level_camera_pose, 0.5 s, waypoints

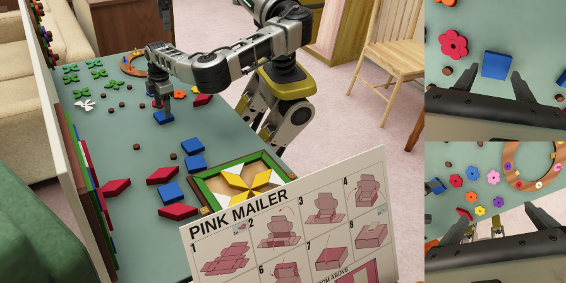R -173 480 1230, 0 100 0, -26 0 97, 110. L -168 686 971, 0 100 1, 50 1 -86, 65. Base. Camera 731, 0 65 76, 100 0 0
R457620558500600500474500597110 L458671493500600501550501414065 B500500500

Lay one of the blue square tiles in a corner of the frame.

L458676492500600501551501414065
